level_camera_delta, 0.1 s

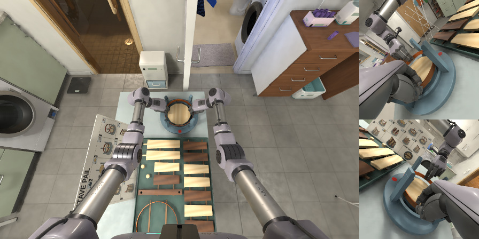R 104 788 350, -12 99 1, -99 -12 6, 0, tips 16 52 120, 22 64 125, 5 63 125, -12 43 56, -28 40 51. L -110 788 362, 12 98 13, -99 11 8, 0, tips 16 -52 119, 22 -63 125, 5 -63 125, -12 -43 55, -28 -40 50. Base. Head 0 69. Camera 856, 0 93 36, 100 0 0

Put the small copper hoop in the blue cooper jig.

R501513501501500499500t504518490i499485495m500487494r500500500l500499501 L499512501501500501500t504481489i499516494m500514493r500500500l500500500 B500500500
